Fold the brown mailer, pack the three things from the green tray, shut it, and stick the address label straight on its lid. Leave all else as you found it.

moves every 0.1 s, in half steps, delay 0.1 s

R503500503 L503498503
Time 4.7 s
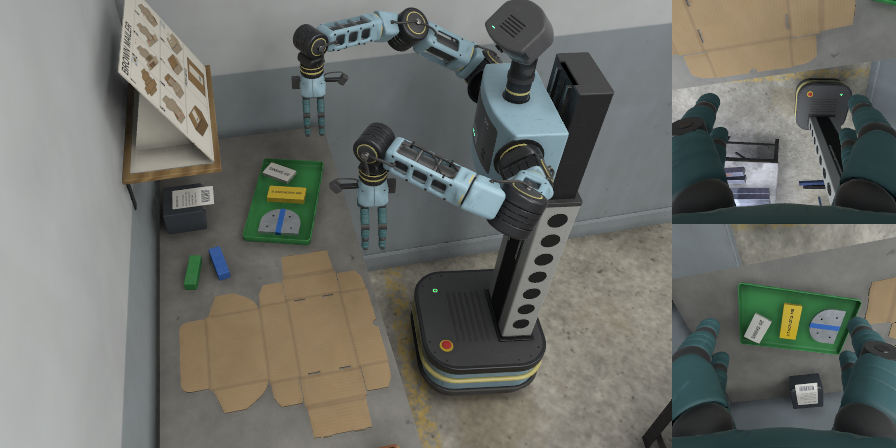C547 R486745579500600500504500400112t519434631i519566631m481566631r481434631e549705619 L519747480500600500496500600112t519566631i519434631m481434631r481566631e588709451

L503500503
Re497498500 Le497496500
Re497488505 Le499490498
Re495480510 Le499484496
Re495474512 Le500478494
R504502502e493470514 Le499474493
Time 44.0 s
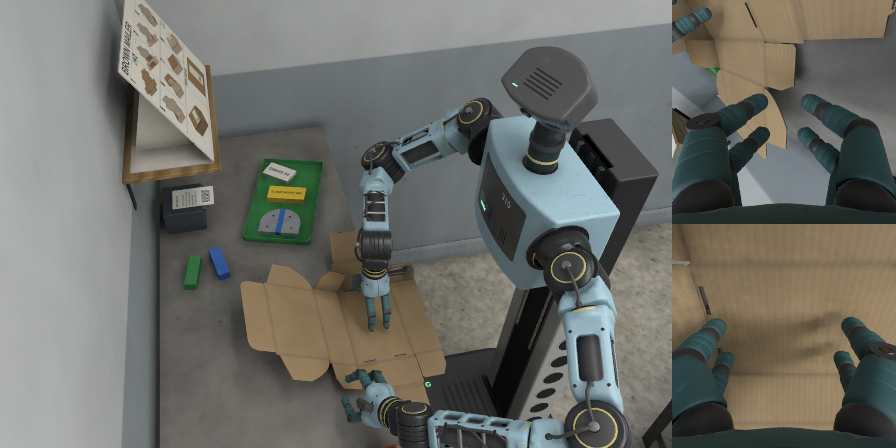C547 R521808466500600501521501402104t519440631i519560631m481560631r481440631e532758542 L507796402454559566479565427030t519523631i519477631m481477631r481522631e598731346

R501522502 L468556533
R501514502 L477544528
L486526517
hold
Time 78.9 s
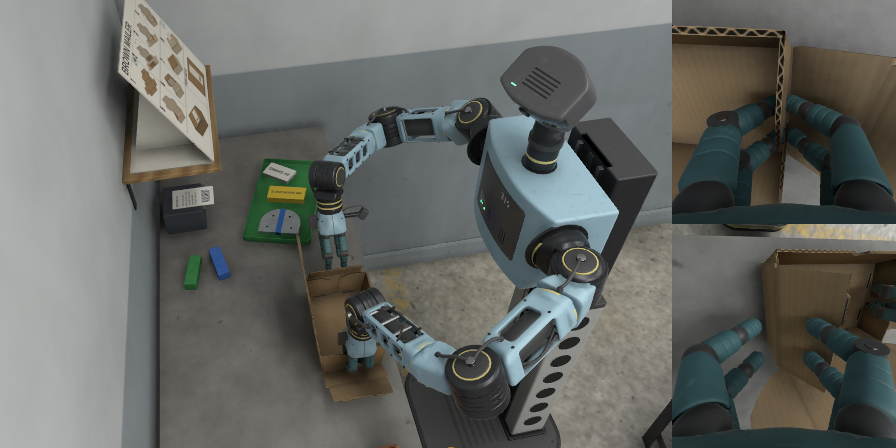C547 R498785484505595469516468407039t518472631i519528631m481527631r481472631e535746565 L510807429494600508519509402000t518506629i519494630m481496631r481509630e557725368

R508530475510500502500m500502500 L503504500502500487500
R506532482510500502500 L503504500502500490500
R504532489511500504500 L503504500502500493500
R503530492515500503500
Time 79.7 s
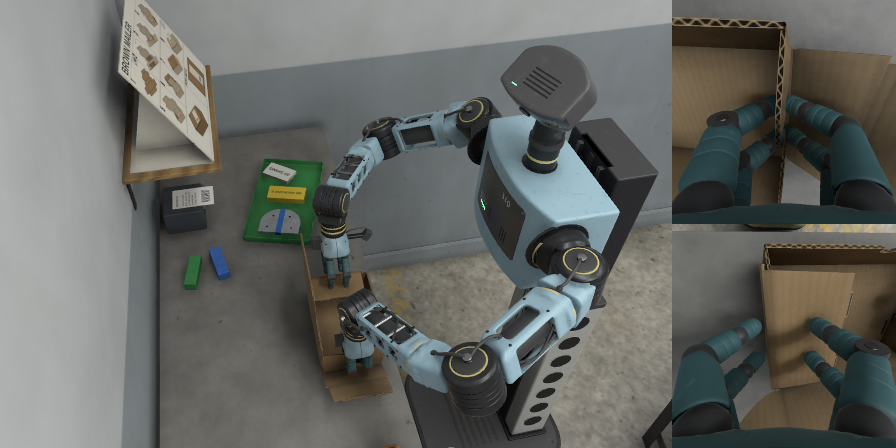C547 R499794480503599483517483403041t518472631i519530631m481528631r481472631e532748558 L510807429499600509520509402000t518506629i519494630m481496631r481509630e556725369

R502526496524500503500
R502528496521500503500i500498500
R502532493517500504500
R503536497511500504500m500501500
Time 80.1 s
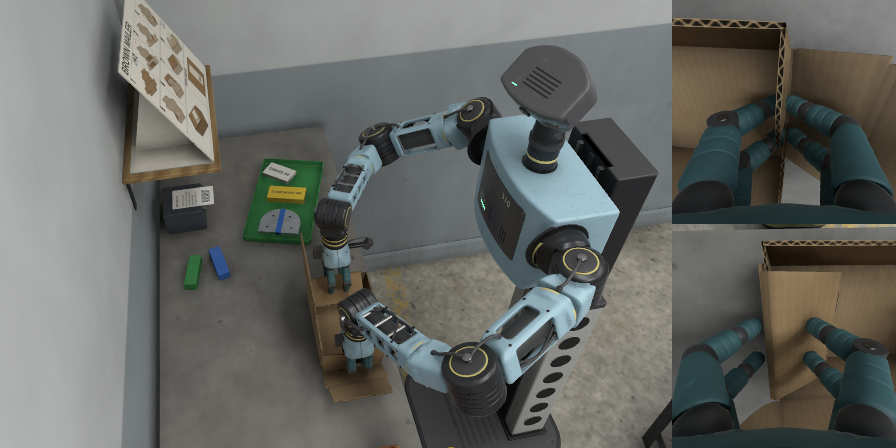C547 R499798479501600497517497402038t518472631i519527631m481527631r481472631e529749551 L510807429499600509520509402000t518506629i519494630m481496631r481509630e556725369

R501540502
R499542511i500501500
R499540517m500501501
R498532520m500500501
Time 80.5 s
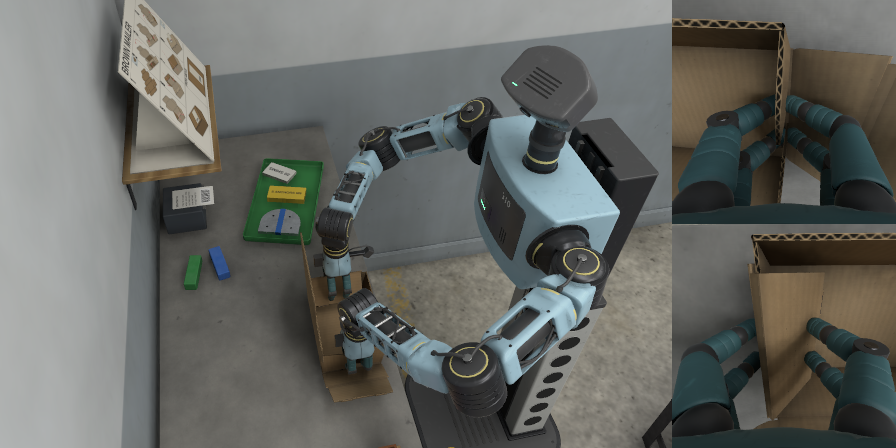C547 R499803479500600499517499402040t518472631i519528631m481529631r481472631e529750550 L510807429499600509520509402000t518506629i519494630m481496631r481509630e556725369

hold
Rm500498501
Ri500496501m500496501
hold
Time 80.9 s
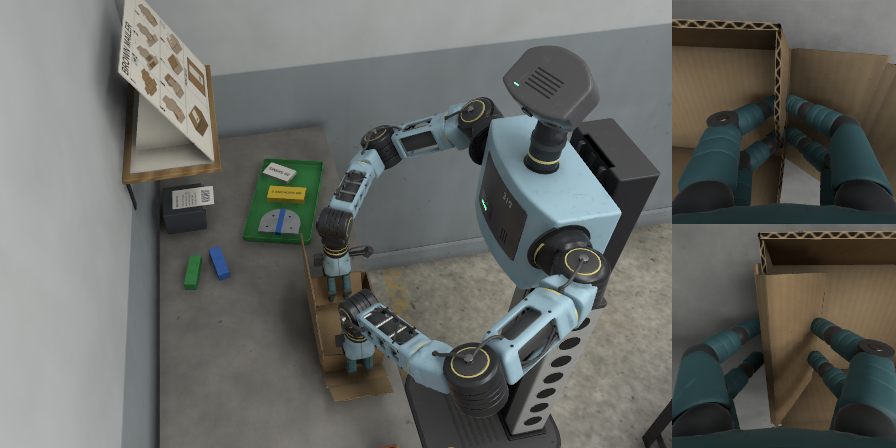C547 R499804480500600497518497402043t518472631i519531630m481532631r481472631e530751551 L510807429498600509520509402000t518506629i519494630m481496631r481509630e556725369

Ri500494501m500495500
R499520511t500504500i500500501m500499500r500504500
R499520514507498499500m500499500
R497518515t500504500m500500501r500504500
Rt500504500i500500501m500500501r500504500
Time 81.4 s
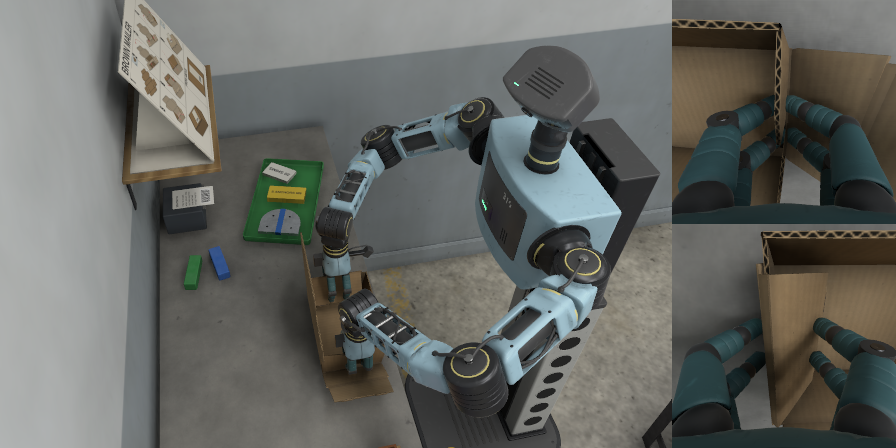C547 R499804480500600498518498402042t518476631i519535631m481534631r481475631e530751552 L510807429499600509520509402000t518506629i519494630m481496631r481509630e555725369

R499516514t500504500i500500501m500500501r500504500
R498516513t500504500i500500501r500504500 Lt501477486m500538466
R498516513t500504500m500499500r500504500
R498514513t500504500i500499500m500499500r500504500
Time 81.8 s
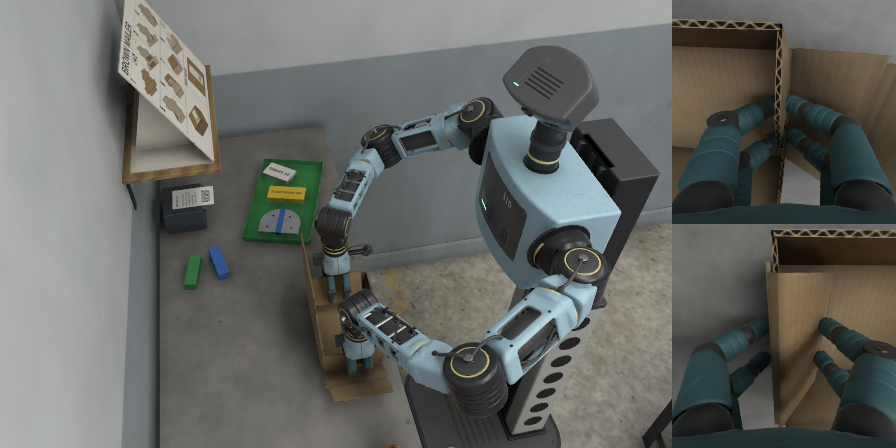C547 R499804481500600498519498402042t518480631i519538631m481538631r481479631e530751552 L510807429499600509520509402000t518506629i519494630m481497630r481509630e555725369

Rt500504500i500499500m500499500r500504500
R499514511t500504500i500499500m500499500r500504500
R499512511t500504501i500499501m500499501r500504501
Rt500504501m500499501r500504501
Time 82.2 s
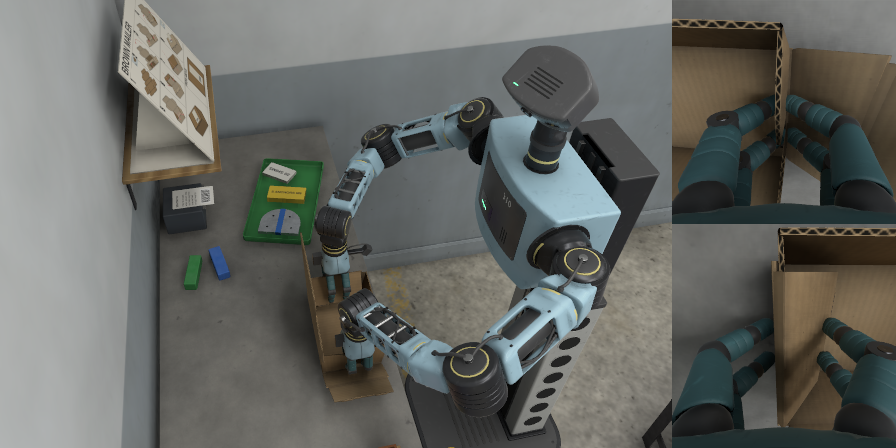C547 R498805482500600498519498402041t518485631i519542630m481541630r481484631e531751552 L510807429499600509520509402000t518506629i519494630m481497630r481509630e555725369

Rt500505500i500498501r500504500
R499512508t500506500i500498501m500499501r500506500
Rt500501500i500499501r500506500
R498510507t500502499i500497500r500501499
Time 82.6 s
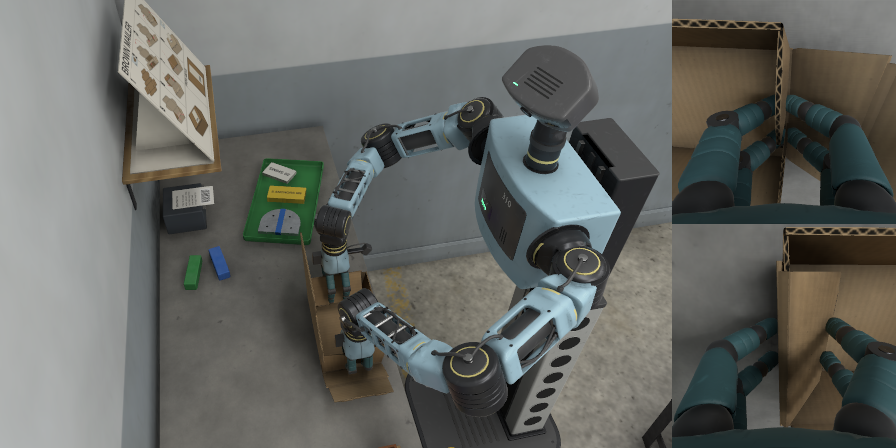C547 R498805483500600498519498402040t518489632i519546631m481545631r481489632e531750553 L510807429499600509520509402000t518506629i519494630m481497630r481509630e556725369

Rt500506497i500487500m500487500r500507496
R500510506
hold
Rr500506498
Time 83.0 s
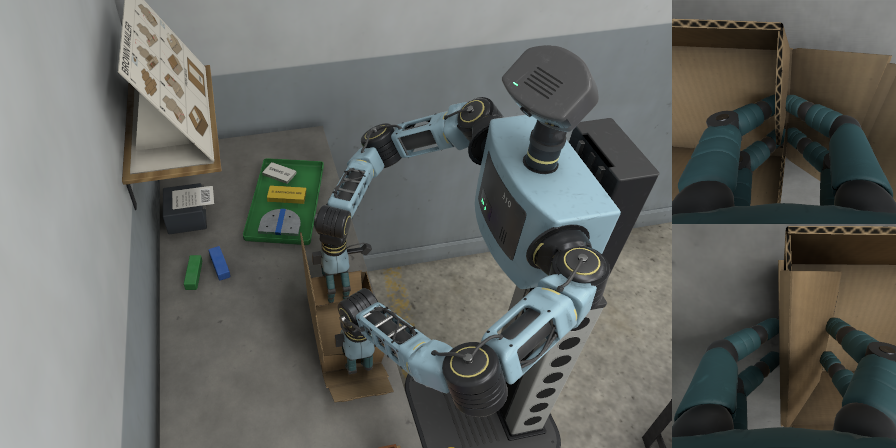C547 R498805483500600499519499402038t518490631i519545630m481544630r481490631e531751553 L510807429499600509520509402000t518506629i519494630m481497630r481509630e556725369

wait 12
L503504500500500500500
L503504500498500504500
L503506500498500507500
L501506502498500507500
L501508502500500506500
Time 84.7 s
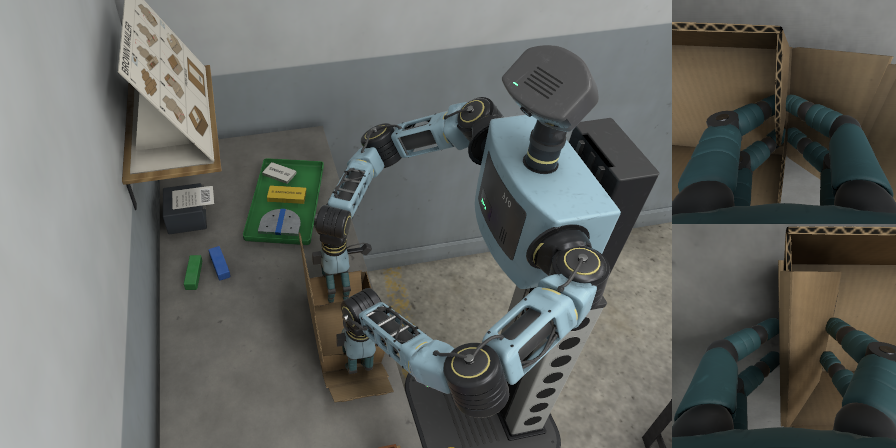C547 R498805483500600499519499402038t518490631i519545630m481544630r481490631e531750553 L510807429494600508519509402000t519506629i519494630m481497630r481509630e556725368

hold
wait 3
Ri500489500m500489500
hold
hold
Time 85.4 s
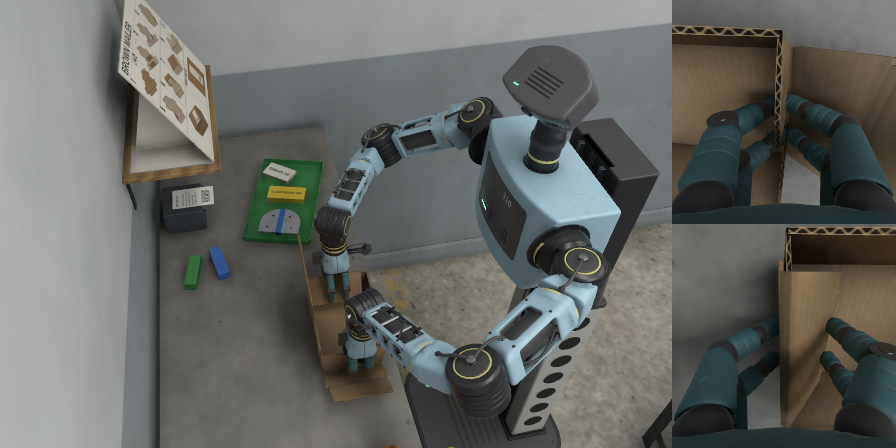C547 R498805483500600499519499402038t518490631i519544630m481544630r481490631e531751553 L510807429493599508519509402000t519506629i519494630m481497630r481509630e556725368

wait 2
R500502506
R500496506t500504498i500490500m500490500r500505498
R500488506t500503499i500491501m500491501r500504499
R500484506i500492501
Rm500492500r500503498
Rm500492500r500503498
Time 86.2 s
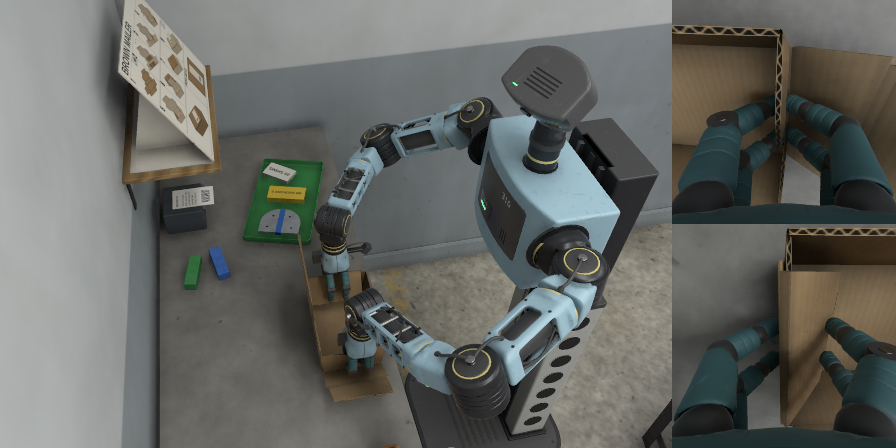C547 R498804483500600500519500402038t518490631i519544631m481544631r481489631e530750553 L510807429493599508519509402000t519506629i519494630m481497630r481509630e556725368

R500494503r500503499
Ri500493500
Rm500493500
Rt500502499
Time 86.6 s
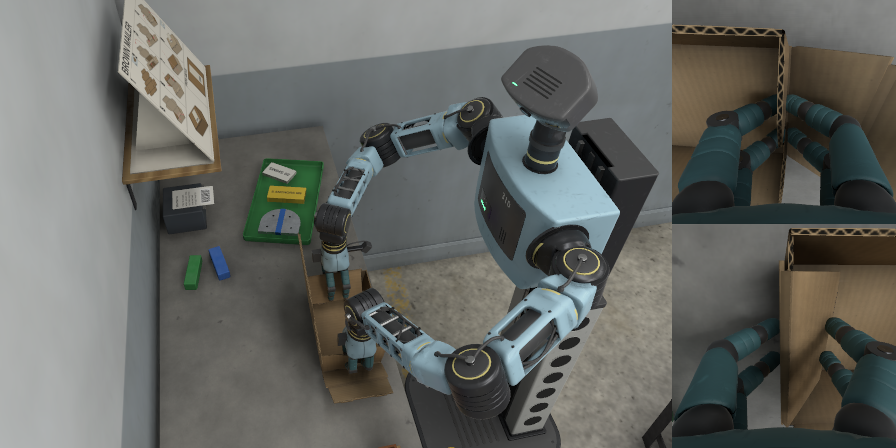C547 R498803483500600500519500402038t518490631i519545631m481544631r481490631e530750552 L510807429493599508519509402000t519506629i519494630m481497630r481509630e556725368

Rr500502499 Lt500503504i500499501
Lt500505505
Ri500492500m500492500 Lt500506506
Li500500501
Lt499499499i500501500
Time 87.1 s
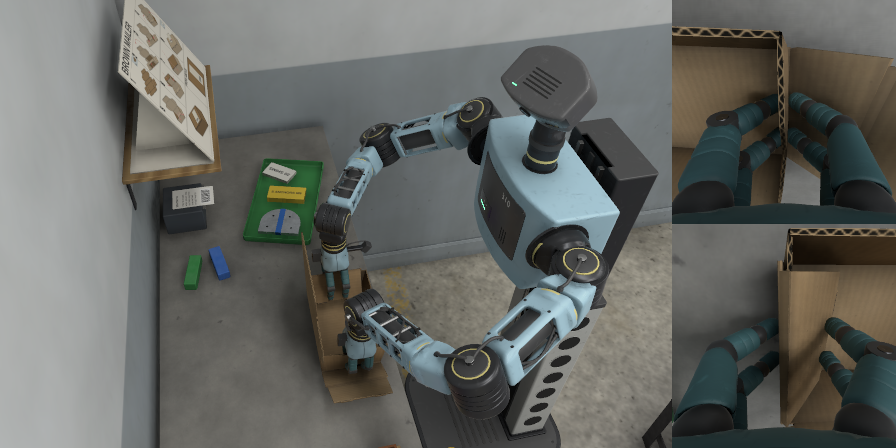C547 R498803483500600500519500402038t518490631i519544631m481544631r481489631e530750553 L510808429493599508519509402003t519512635i519493631m481497630r481509630e556725368

L502504499t499495495
Lt500496495i500501499
Lt501496495
Lt501495495i500503497
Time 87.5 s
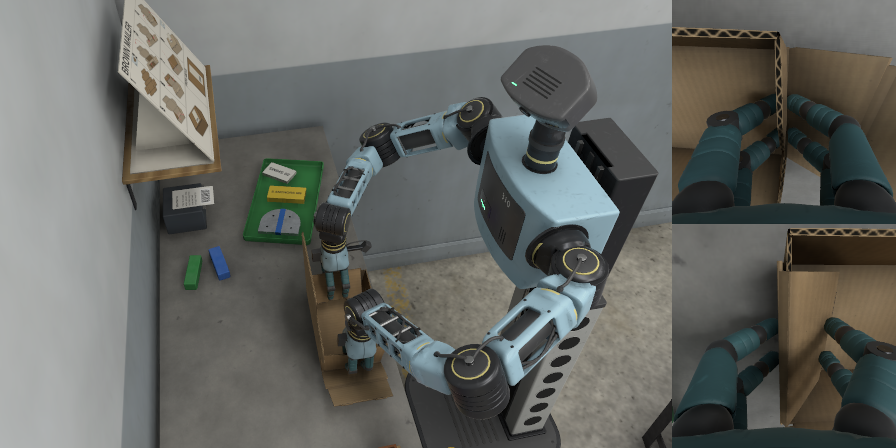C547 R498802483500600500519500402038t518490631i519544631m481543631r481489631e530750553 L510808429493599508519509402001t518509631i519492631m481497630r481509630e556725368

R501500502 Lt501495497i500504497
Lt501495499i500506496
Lt500496501i500508496
hold
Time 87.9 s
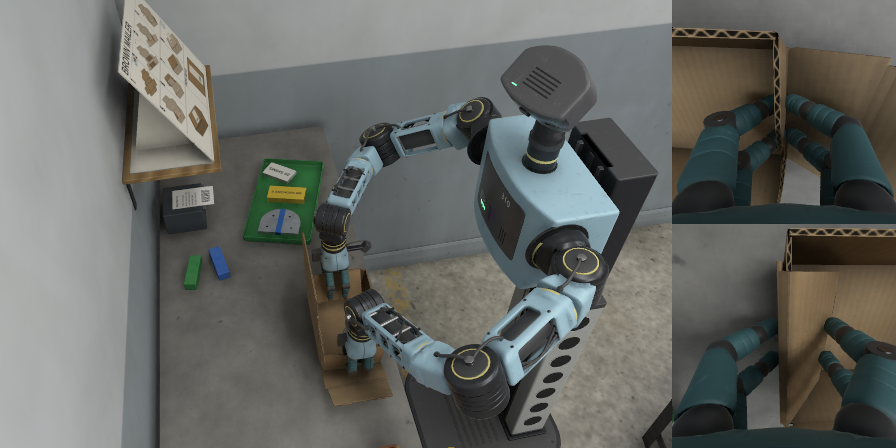C547 R498803483500600500519500402038t518489631i519544631m481543631r481489631e530750553 L510808429493599508519509402000t519507629i519492630m481497630r481509630e556725368

hold
L504504499497500505500
L504506499496500514500
L504508499496500520500
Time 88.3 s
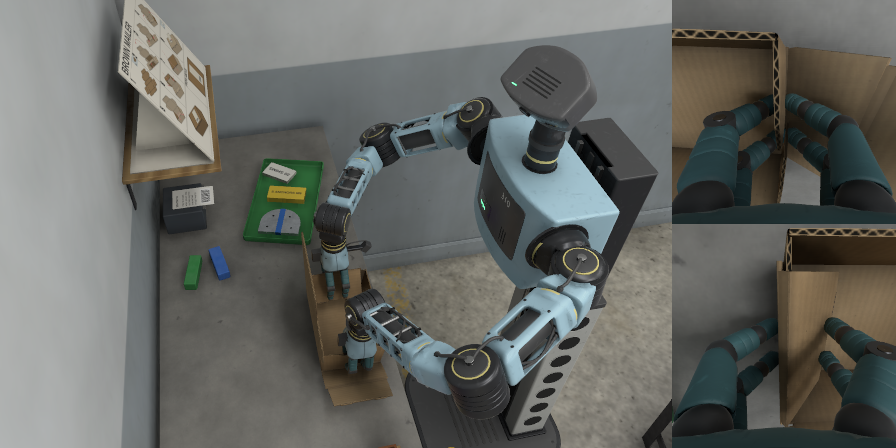C547 R498803483500600500519500402038t518489631i519544631m481543631r481489631e530750553 L510808429491599507518509402000t519507631i519492630m481497630r481509630e557725368

L506508500495498522500t499502500i500503500
L506510500495498522500t499503501i500504501
L506510500497498521500t499503501i500505501
L504508499497500515500i500506500
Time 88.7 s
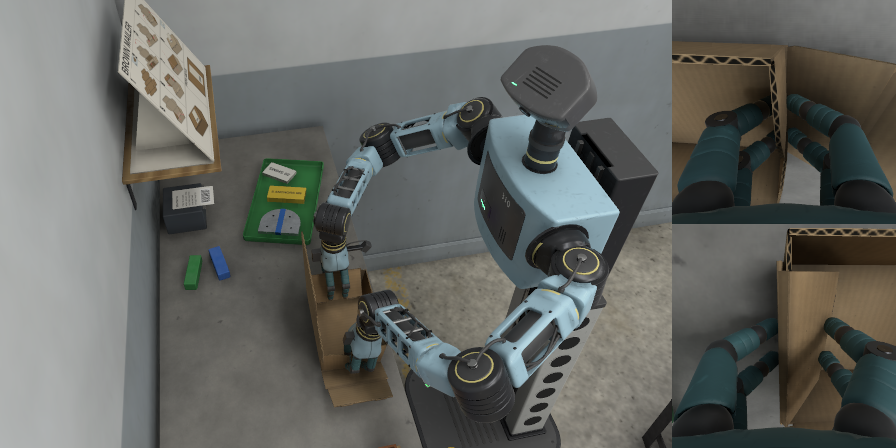C547 R498803483500600500519500402038t518489631i519543631m481543631r481489631e530750553 L510808429477597505518509402000t518509631i519493631m481496630r481509630e558725366

L503506500t500501501i500507498
Li500507497
hold
hold
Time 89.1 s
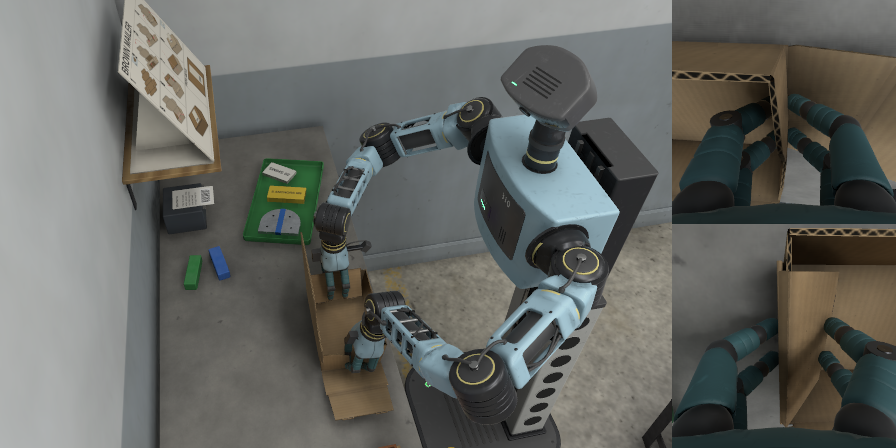C547 R498803483500600500519500402038t518489631i519543631m481543631r481489631e530750553 L510808429474597504517509402000t518509631i519494631m481497630r481509630e559726365

hold
L502504499502500487500
L500502497505500475500
L497498497506500464500
